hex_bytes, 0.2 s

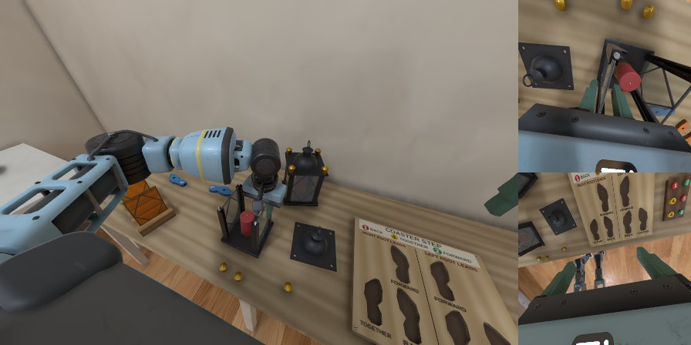R 380 187 128, 0 100 0, 92 0 -39, 110. L 14 445 332, 0 100 0, -91 0 41, 26. Base. Head 23 40. Camera 591, 0 65 76, 100 0 0

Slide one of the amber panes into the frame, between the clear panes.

8008008008008008000007FE7FB7F1800800800C29800800800800800
